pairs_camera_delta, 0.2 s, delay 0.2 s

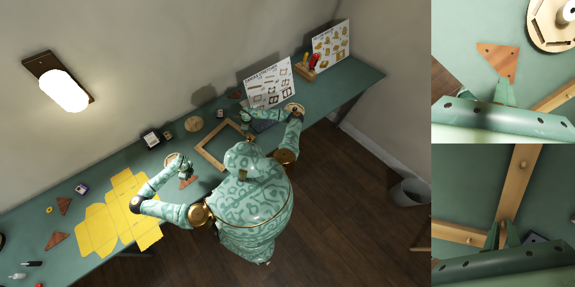R 215 -90 1408, 9 50 86, 25 -85 47, 16. L -168 207 1229, 9 51 85, 26 -84 48, 0. Base. Camera 1999, -9 -51 -86

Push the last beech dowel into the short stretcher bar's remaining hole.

R: position x=-2 y=-7 z=-11 | L: position x=+0 y=+0 z=+0 rotation rx=+0.0 ry=+0.0 rz=+0.0 | base forward=+0 left=+0 turn_left=+0.0
